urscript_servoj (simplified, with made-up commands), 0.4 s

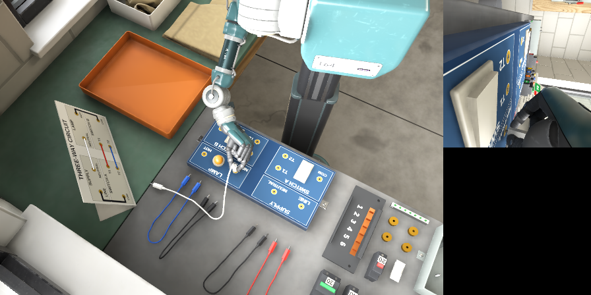R joints -57 12 13 108 -63 41 -2, 204 -204 47, 82 -7 -56, 15 98 10, 1, tips 15 36 123, 17 59 126, 7 45 63, -10 43 55, -22 42 51. Torso joints 881. Base. Camera 634 -103 1113, -41 -13 -90, -21 98 -5
servoj([-0.9888, 0.2135, 0.2245, 1.8776, -1.0973, 0.7206, -0.0374])
rq_move(253)
set_thumb([0.015, 0.036, 0.123])
set_index([0.017, 0.059, 0.126])
set_middle([0.007, 0.045, 0.063])
set_ring([-0.010, 0.043, 0.055])
set_little([-0.022, 0.042, 0.051])
set_torso([0.881])
set_base([0.000, 0.000, 0.0000])

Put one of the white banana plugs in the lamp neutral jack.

servoj([-0.9885, 0.2104, 0.2251, 1.8759, -1.0962, 0.7228, -0.0409])
rq_move(240)
set_thumb([0.014, 0.032, 0.123])
set_index([0.016, 0.062, 0.125])
set_little([-0.021, 0.041, 0.051])
set_base([0.000, 0.000, -0.0001])
